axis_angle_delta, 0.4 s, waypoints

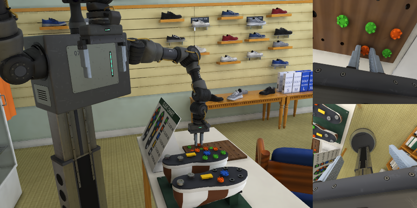R 366 -124 1355, 0 0 -100, 0 -100 0, 110. L 253 553 833, 0 0 -100, -62 -79 0, 21. Base. Camera 908 -529 1442, -64 72 -28, 76 65 -5

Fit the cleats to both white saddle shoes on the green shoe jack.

right position: 0.0 -0.1 0.0
left position: 3.1 -3.3 6.6; rotation: -0.38 0.50 -0.78 0.1; gripper: 0.0
base: 0.0 0.0 -0.1
